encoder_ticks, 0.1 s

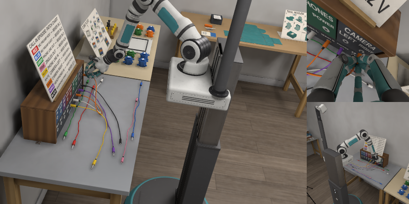R joints 33 54 108 -46 -30 127, 629 -263 147, 70 -2 -72, -25 -94 -22, 7, tips 0 -11 145, 10 -3 145, 6 8 145, -7 12 147, -13 -5 147. Torso joints 908. Camera 221 1493 1169, 0 -84 -55, -99 -8 13
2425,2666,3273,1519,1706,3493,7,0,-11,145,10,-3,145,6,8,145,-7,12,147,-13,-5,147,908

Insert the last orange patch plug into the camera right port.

2417,2675,3253,1524,1705,3497,0,0,-8,144,4,-2,142,3,3,142,-2,4,142,-3,-1,142,908
